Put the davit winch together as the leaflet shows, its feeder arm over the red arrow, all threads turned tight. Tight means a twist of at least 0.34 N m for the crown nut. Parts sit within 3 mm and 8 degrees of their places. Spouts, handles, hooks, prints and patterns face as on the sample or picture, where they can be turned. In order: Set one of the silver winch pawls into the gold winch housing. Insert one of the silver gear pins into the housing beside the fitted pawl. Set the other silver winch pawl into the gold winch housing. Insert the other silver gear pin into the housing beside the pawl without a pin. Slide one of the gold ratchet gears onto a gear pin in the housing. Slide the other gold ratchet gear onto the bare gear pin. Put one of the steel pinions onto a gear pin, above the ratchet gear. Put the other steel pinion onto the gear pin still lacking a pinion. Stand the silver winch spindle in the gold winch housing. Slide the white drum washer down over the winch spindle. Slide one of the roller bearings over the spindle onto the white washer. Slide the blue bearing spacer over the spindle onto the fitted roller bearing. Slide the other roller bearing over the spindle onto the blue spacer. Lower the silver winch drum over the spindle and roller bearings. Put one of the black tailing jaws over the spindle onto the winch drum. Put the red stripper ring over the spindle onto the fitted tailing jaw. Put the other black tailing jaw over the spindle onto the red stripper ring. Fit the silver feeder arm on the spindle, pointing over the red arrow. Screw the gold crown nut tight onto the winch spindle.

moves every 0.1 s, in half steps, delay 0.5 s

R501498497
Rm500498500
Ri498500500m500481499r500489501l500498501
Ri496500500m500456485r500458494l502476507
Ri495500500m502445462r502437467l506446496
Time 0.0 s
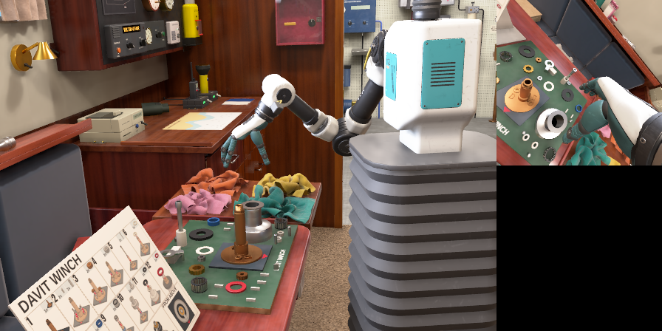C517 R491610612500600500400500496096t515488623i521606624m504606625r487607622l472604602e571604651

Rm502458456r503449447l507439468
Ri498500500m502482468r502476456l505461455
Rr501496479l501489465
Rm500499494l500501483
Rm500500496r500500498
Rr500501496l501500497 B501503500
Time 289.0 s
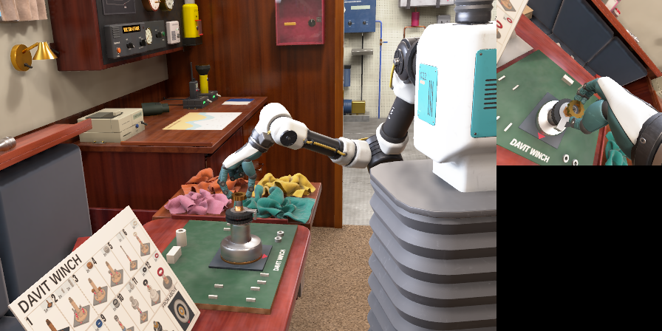C517 R485622579500600500401500514034t515520624i524570625m506570625r490542556l478541551e583603589

hold
R499500498502500499500t500521495m501490496r500501500l500501500
R499502498
R499508498
R499512498
R501516497
R501516497
R501514497
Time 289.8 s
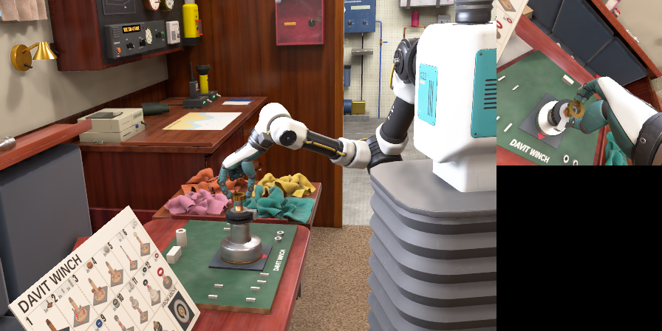C517 R485622579500600500401500514035t514520624i524570625m506570625r490543556l478542551e583604588

R499512498t503521495
R499510498
R501508497500504500500
R501502497500520500500
R499500498500542500500
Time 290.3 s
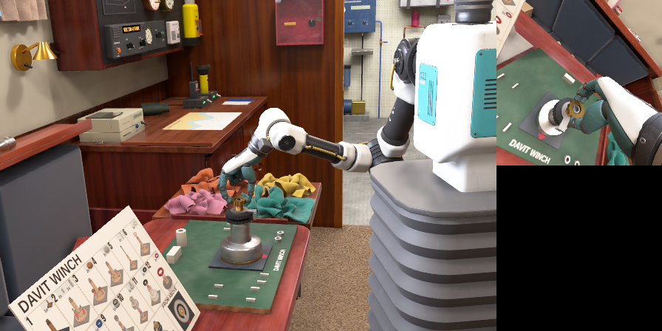C517 R485626579500600500401500514035t513520624i524570625m507570625r490543556l478542551e584605586

R500500500500572500500
R500500500500598500500
R499500498502612499500
R499500498502612499500
R499500498502592499500
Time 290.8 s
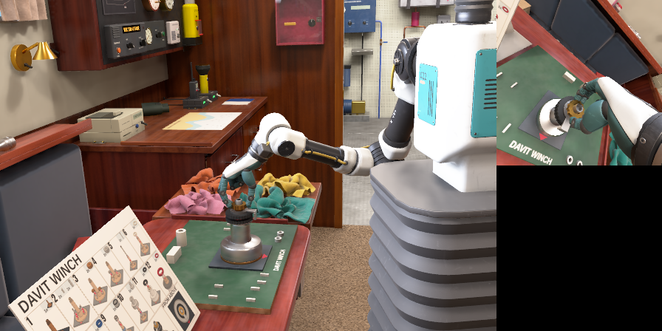C517 R485629579500600500402500522035t514520624i524570625m507570625r490543556l478542551e583609579

R499498498502566499500t505521495
R500498500502536499500
hold
hold
hold
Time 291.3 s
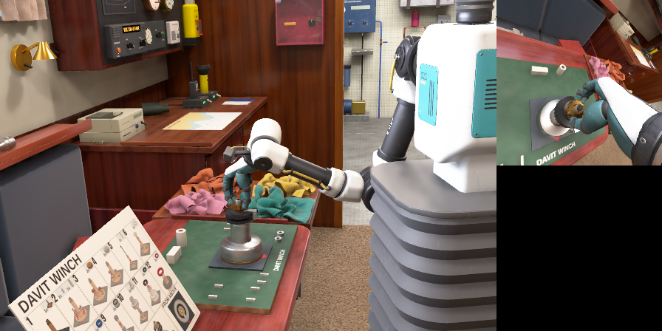C517 R485629580500600500457500590035t513520624i524569625m507570625r490543556l478542551e569615551

R499500498500498500500t502511498i499495499m500495498
Rt499500500i500499500m500499500
R499500498500498500500t500498500i500502500m500502500
R499498498500498500500t500496500i500504500m500504500
Rt501491500i500512500m500512500r500499502l500499501
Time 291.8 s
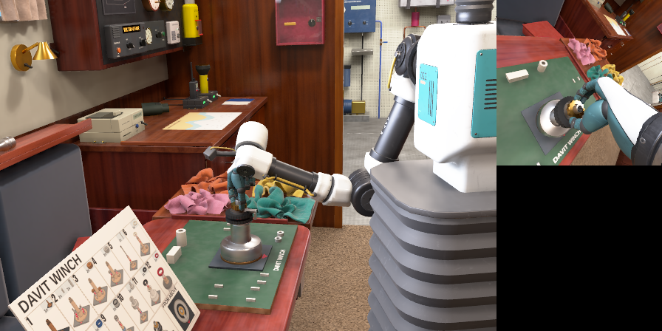C517 R485629580500600501472499596035t514520624i524569625m507570625r490543556l478542551e565614548

R500498500t501484500i500518500m500519500r500500504l501497503
R500498504500502500500t501488500m500515500r500499503l500499504
R498500512500504500500t501494500m500507500r500498506l500499503
R496498517l501499506
R493498520500500500500t500501500r500500503
